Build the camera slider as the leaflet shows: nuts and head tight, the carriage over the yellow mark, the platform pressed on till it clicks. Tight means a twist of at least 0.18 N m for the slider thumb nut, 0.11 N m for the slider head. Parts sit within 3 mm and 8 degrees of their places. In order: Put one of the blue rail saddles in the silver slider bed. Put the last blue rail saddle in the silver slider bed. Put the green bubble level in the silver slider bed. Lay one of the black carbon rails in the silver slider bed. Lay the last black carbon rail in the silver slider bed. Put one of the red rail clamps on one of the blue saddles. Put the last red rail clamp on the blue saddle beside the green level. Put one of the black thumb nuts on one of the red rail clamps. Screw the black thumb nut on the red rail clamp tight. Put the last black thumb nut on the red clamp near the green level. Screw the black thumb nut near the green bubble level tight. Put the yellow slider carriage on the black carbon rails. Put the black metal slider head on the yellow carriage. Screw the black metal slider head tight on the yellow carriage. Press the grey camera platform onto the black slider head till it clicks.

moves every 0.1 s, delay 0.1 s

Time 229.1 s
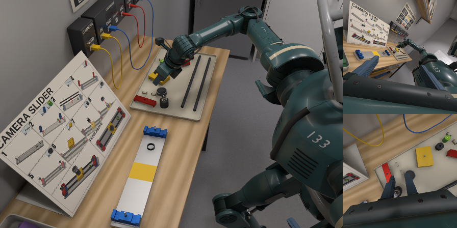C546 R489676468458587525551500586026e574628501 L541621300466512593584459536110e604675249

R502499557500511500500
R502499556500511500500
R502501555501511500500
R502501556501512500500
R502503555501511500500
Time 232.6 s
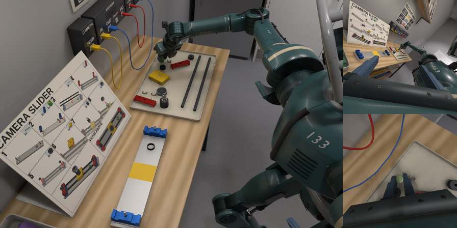C546 R490688526470587540581500559018e581629501 L541621300466512593584459536110e604675249

R500473475500495500500
R500480462500493500500
R499489451500491500500e502503500 Le500500501
R499496445499490500500e499505499
R499499443499490500500
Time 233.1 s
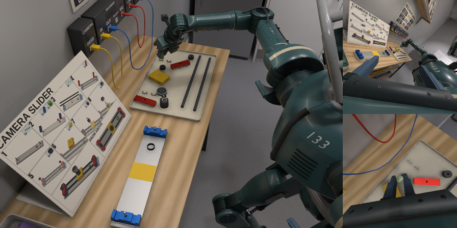C546 R490676511466586537574500567018e584630502 L541621300466512593584458536110e604675249

R500501442499489499500
R500501442500489499500
R500500442500489500500
R499500443499489500500
R499500442499489500500
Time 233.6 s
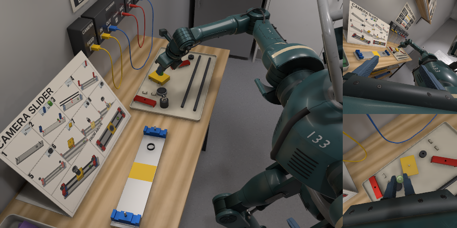C546 R491675481460586530560500580018e579629501 L541621300466512593584458536110e604675249

R500500441500489500500
R500500441500489500500
R500500442499490500500
R500500441499489500500
R501500442500489500500e457492484 Le500500500
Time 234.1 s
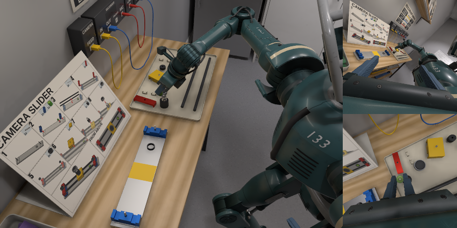C546 R492675451455586522544500590018e564627498 L541621300466512593584459536110e604675249

R501500442500489500500
R500500441500489500500
R501502442499489499500
R501505445500490500500
R500509449500491500500e461497468
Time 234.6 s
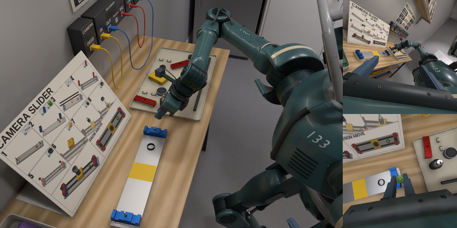C546 R493676424452586514527500596018e540624487 L541621300466512593584459536110e604675249

R500514463500493500500
R500515479499496500500
R501511491499498500500
hold
hold
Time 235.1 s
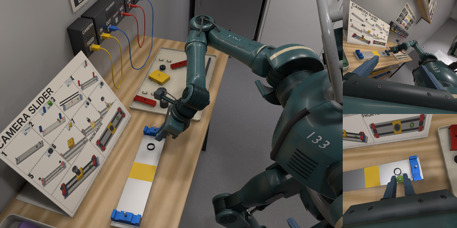C546 R494682405451587508515500599018e528625475 L541621300466512593584459536110e604675249

hold
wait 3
R499500500
R497502500
R495503500
R495504500
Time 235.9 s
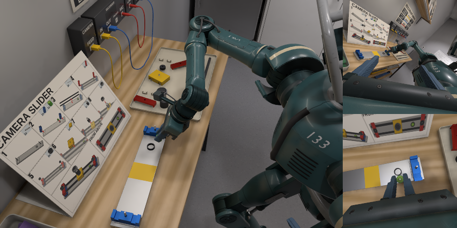C546 R493682405451587507515500599018e528625475 L541621300466512593584459536110e604675249

R495504500
R495504499
R495503499
R495503500
R495503500
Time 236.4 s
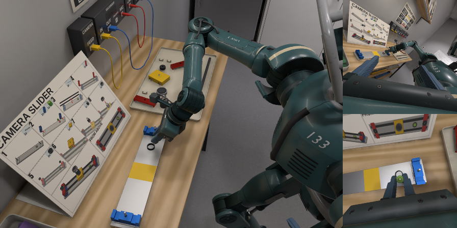C546 R490684404451587507515500599018e527626474 L541621300466512593584459536110e604675249

R495504500
R495504500
R495503500
R495503499
R495503499
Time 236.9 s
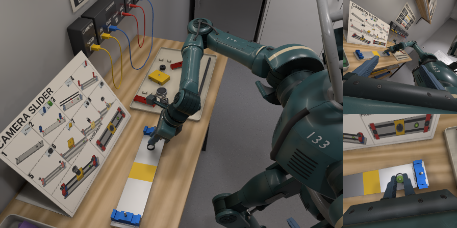C546 R488686404451587507515500599018e527627474 L541621300466512593584459536110e604675249

R495503500
R497504500
R499505500
R500505500
R500504500
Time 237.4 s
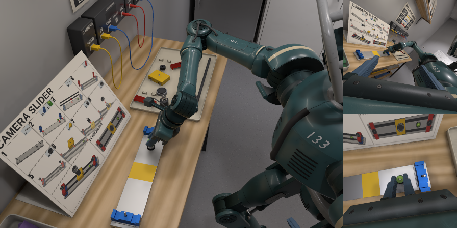C546 R486688404451587507515500599018e526628473 L541621300466512593584459536110e604675249

R500504500
R500504500
R500505500
R500505500
R500507501
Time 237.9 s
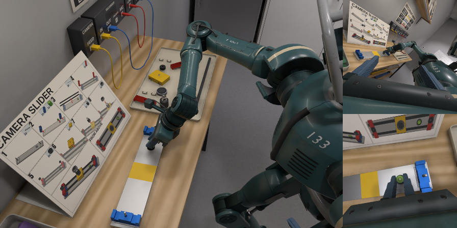C546 R486690404450587507515501599018e526629473 L541621300466512593584459536110e604675249

R499498500
hold
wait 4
R500501501
R500503501
R500504501
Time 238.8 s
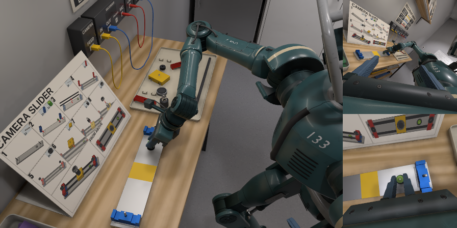C546 R486690404451587507515501599018e526629473 L541621300466512593584459536110e604675249

R500505501
hold
hold
R500501501
R500502501
R500504501
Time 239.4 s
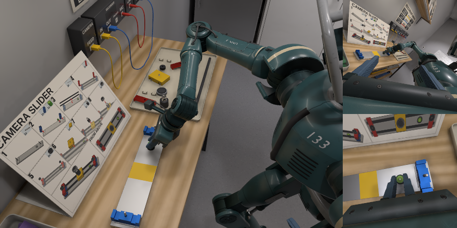C546 R486691404451587507515501599018e526630473 L541621300466512593584458536110e604675249

R500504501
R500505501
hold
R500504501
hold
R500504502
R501504501
R500504500
hold
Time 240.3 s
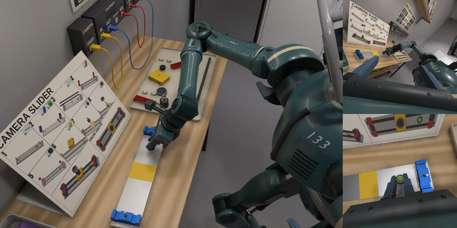C546 R486691404450586507515501599018e526630473 L541621300466512593584459536110e604675249

R499504500
R499504501
hold
R499504502
R499503502
R499503503
R500504503
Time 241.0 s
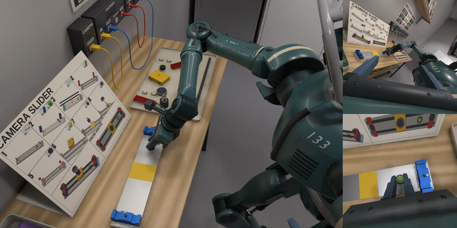C546 R486691404450587507515501599018e526630473 L541621300466512593584459536110e604675249

R500504503501500500500
R501504503
R502504503
R502504502
hold
